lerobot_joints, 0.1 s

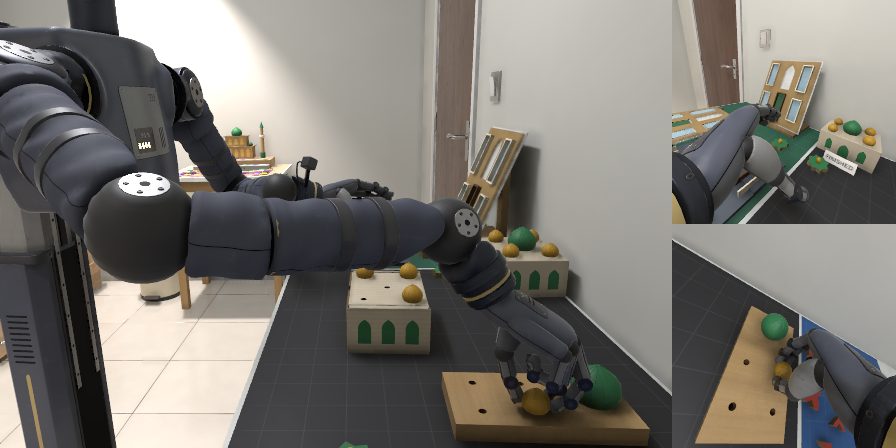R joints 62 37 -71 70 41 -58 50, 697 -269 42, 0 0 -100, 98 -18 0, 22, tips 15 29 124, 25 63 125, 6 69 125, -10 40 62, -21 40 56. L joints 7 44 -42 132 142 86 -57, 498 257 139, 81 -8 -58, -38 -83 -41, 96, tips 15 20 118, 21 -114 119, 4 -115 121, -13 -115 117, -29 -113 96. Torso joints 677. Base. Camera 532 -797 378, -12 96 -24, 99 11 -2
{"right_j1.pos": 62.5, "right_j2.pos": 36.7, "right_j3.pos": -70.7, "right_j4.pos": 70.1, "right_j5.pos": 41.2, "right_j6.pos": -58.2, "right_j7.pos": 50.4, "right_grip.pos": 22, "right_thumb_x.pos": 15.2, "right_thumb_y.pos": 29.5, "right_thumb_z.pos": 123.8, "right_index_x.pos": 24.5, "right_index_y.pos": 62.7, "right_index_z.pos": 125.2, "right_middle_x.pos": 6.3, "right_middle_y.pos": 69.3, "right_middle_z.pos": 124.8, "right_ring_x.pos": -10.1, "right_ring_y.pos": 40.2, "right_ring_z.pos": 61.6, "right_little_x.pos": -20.9, "right_little_y.pos": 39.9, "right_little_z.pos": 55.7, "left_j1.pos": 7.3, "left_j2.pos": 44.3, "left_j3.pos": -41.9, "left_j4.pos": 131.5, "left_j5.pos": 141.5, "left_j6.pos": 85.8, "left_j7.pos": -56.7, "left_grip.pos": 100, "left_thumb_x.pos": 15.4, "left_thumb_y.pos": 20.4, "left_thumb_z.pos": 118.4, "left_index_x.pos": 20.8, "left_index_y.pos": -114.2, "left_index_z.pos": 119.1, "left_middle_x.pos": 4.3, "left_middle_y.pos": -115.0, "left_middle_z.pos": 120.6, "left_ring_x.pos": -12.8, "left_ring_y.pos": -114.7, "left_ring_z.pos": 116.7, "left_little_x.pos": -28.5, "left_little_y.pos": -112.6, "left_little_z.pos": 96.4, "t1.pos": 677.1, "forward.pos": 0.0, "left.pos": 0.0, "turn_left.pos": 0.0}

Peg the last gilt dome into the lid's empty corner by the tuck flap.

{"right_j1.pos": 65.9, "right_j2.pos": 38.3, "right_j3.pos": -71.2, "right_j4.pos": 73.3, "right_j5.pos": 43.7, "right_j6.pos": -61.8, "right_j7.pos": 50.1, "right_grip.pos": 7, "right_thumb_x.pos": 16.9, "right_thumb_y.pos": 46.9, "right_thumb_z.pos": 118.2, "right_index_x.pos": 22.7, "right_index_y.pos": 53.0, "right_index_z.pos": 122.3, "right_middle_x.pos": 5.5, "right_middle_y.pos": 60.4, "right_middle_z.pos": 121.9, "right_ring_x.pos": -10.1, "right_ring_y.pos": 40.2, "right_ring_z.pos": 58.6, "right_little_x.pos": -20.9, "right_little_y.pos": 39.9, "right_little_z.pos": 53.7, "left_j1.pos": 7.3, "left_j2.pos": 44.3, "left_j3.pos": -41.9, "left_j4.pos": 131.7, "left_j5.pos": 141.6, "left_j6.pos": 85.9, "left_j7.pos": -56.8, "left_grip.pos": 100, "left_thumb_x.pos": 15.0, "left_thumb_y.pos": 20.1, "left_thumb_z.pos": 118.1, "left_index_x.pos": 20.8, "left_index_y.pos": -114.9, "left_index_z.pos": 118.6, "left_middle_x.pos": 4.4, "left_middle_y.pos": -115.0, "left_middle_z.pos": 120.6, "left_ring_x.pos": -12.8, "left_ring_y.pos": -114.7, "left_ring_z.pos": 116.7, "left_little_x.pos": -28.4, "left_little_y.pos": -112.5, "left_little_z.pos": 96.2, "t1.pos": 676.3, "forward.pos": 0.0, "left.pos": 0.0, "turn_left.pos": 0.0}
